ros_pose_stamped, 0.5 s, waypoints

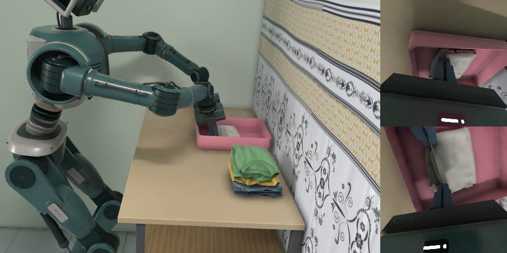R 561 73 46, 31 28 -91, 95 -5 31, 2. L 563 176 44, 30 -21 -93, 95 -5 31, 3. Base. Camera 341 -1385 646, 8 93 -37, 100 -6 6
right_pose: {position: {x: 0.5614, y: 0.0730, z: 0.0456}, orientation: {x: 0.692, y: 0.689, z: 0.214, w: 0.009}}
right_gripper: {position: 0.0021}
left_pose: {position: {x: 0.5626, y: 0.1763, z: 0.0444}, orientation: {x: 0.724, y: 0.665, z: 0.039, w: 0.181}}
left_gripper: {position: 0.0032}
base: {forward: 0.0000, left: 0.0000, turn_left: 0.000}

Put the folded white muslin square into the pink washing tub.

right_pose: {position: {x: 0.5575, y: 0.0732, z: 0.0465}, orientation: {x: 0.692, y: 0.690, z: 0.214, w: 0.009}}
right_gripper: {position: 0.0141}
left_pose: {position: {x: 0.5591, y: 0.1769, z: 0.0456}, orientation: {x: 0.724, y: 0.665, z: 0.039, w: 0.181}}
left_gripper: {position: 0.0142}
